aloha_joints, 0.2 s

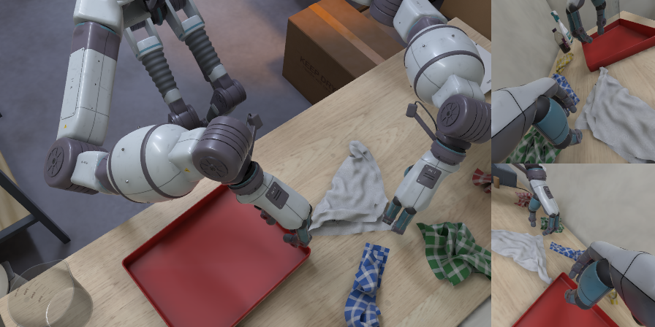R joints 101 40 -37 98 60 -91 16, 844 -224 980, 0 1 -100, 93 38 0, 27, tips 22 34 153, 30 81 154, 6 82 154. L joints 121 24 -73 62 99 -69 -33, 946 32 909, 0 0 -100, -39 92 0, 41, tips 21 -28 153, 29 -88 155, 6 -89 155. Torso joints 278. Base. Camera 1067 -472 1790, -41 29 -87, 58 81 0
[2.116, 0.420, -1.279, 1.080, 1.719, -1.205, -0.576, 0.34, 0.021, -0.028, 0.153, 0.029, -0.088, 0.155, 0.006, -0.089, 0.155, 1.757, 0.703, -0.638, 1.705, 1.048, -1.589, 0.281, 0.22, 0.022, 0.034, 0.153, 0.030, 0.081, 0.154, 0.006, 0.082, 0.154, 0.278, 0.000, 0.000, 0.000]

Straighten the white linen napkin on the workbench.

[2.111, 0.416, -1.281, 1.081, 1.713, -1.197, -0.569, 0.32, 0.021, -0.029, 0.153, 0.029, -0.087, 0.155, 0.006, -0.087, 0.155, 1.757, 0.703, -0.638, 1.704, 1.048, -1.589, 0.280, 0.23, 0.021, 0.034, 0.153, 0.030, 0.081, 0.154, 0.006, 0.082, 0.154, 0.278, 0.000, 0.000, 0.000]
